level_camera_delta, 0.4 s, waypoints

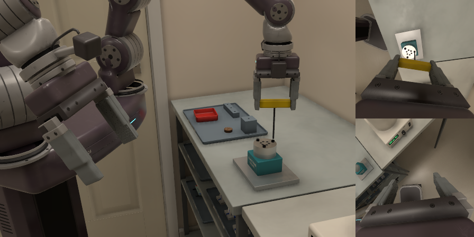R -109 223 433, 48 87 -10, -34 8 -94, 94. L 220 313 816, -1 100 0, 99 1 -14, 75. Base. Camera 503, -3 38 92, 100 7 0

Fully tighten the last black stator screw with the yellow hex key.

R500500500500500500500 L497502498501420501490 B500500500
